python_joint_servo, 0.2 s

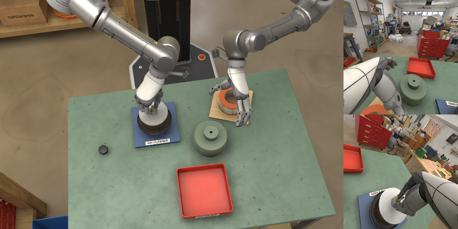R joints 113 44 -114 96 -96 78 -56, 625 -159 137, 0 0 -100, 61 -79 0, 5, tips 16 35 134, 17 66 135, 7 47 80, -11 44 71. L joints 65 52 -52 108 -136 71 -76, 674 75 145, 23 -52 -82, -91 -41 0, 104, tips 8 20 127, 25 -134 119, 7 -135 120, -11 -135 116. Torso joints 692. Base. Camera 1233 -156 1236, -46 5 -89, 17 98 -4
right.servo_j([1.980, 0.774, -1.994, 1.683, -1.679, 1.362, -0.977])
right.gripper.move(0.005)
right.move_thumb(0.016, 0.035, 0.134)
right.move_index(0.017, 0.066, 0.135)
right.move_middle(0.007, 0.047, 0.080)
right.move_ring(-0.011, 0.044, 0.071)
left.servo_j([1.132, 0.904, -0.909, 1.879, -2.368, 1.243, -1.325])
left.gripper.move(0.104)
left.move_thumb(0.008, 0.020, 0.127)
left.move_index(0.025, -0.134, 0.119)
left.move_middle(0.007, -0.135, 0.120)
left.move_ring(-0.011, -0.135, 0.116)
torso.move(0.692)
base.move(0.000, 0.000, 0.000)

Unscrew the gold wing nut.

right.gripper.move(0.000)
right.move_thumb(0.017, 0.041, 0.133)
right.move_index(0.018, 0.061, 0.134)
right.move_middle(0.007, 0.047, 0.079)
right.move_ring(-0.011, 0.044, 0.070)
left.move_thumb(0.006, 0.032, 0.119)
left.move_index(0.025, -0.135, 0.119)
left.move_ring(-0.012, -0.135, 0.116)
